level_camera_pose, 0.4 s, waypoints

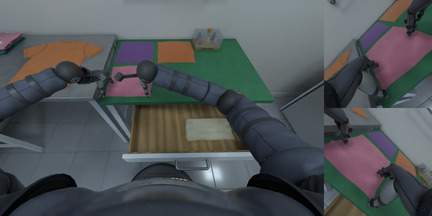R -84 470 428, 0 100 2, -18 -2 98, 87, tips 14 -6 124, 22 95 127, 3 96 127, -12 97 122, -29 94 108. L -282 472 426, 0 100 2, -15 2 -99, 85, tips 15 4 125, 21 -93 128, 4 -98 125, -13 -97 122, -28 -98 105. Base. Head 0 57. Camera 1265, 0 84 54, 100 0 0
R479618357500600502482498598087t500500500i500500500m500500500r500500500l500500500 L430618356500600502485502401085t500500500i500500500m500500500r500500500l500500500 B500500500 E500500

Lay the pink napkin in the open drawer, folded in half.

R478619364500600502482498598090t502501500i499504498m500504499r500503499l501506497 L430619365500600502485502401087t500501500i500495498m499498500r500498500l500498500
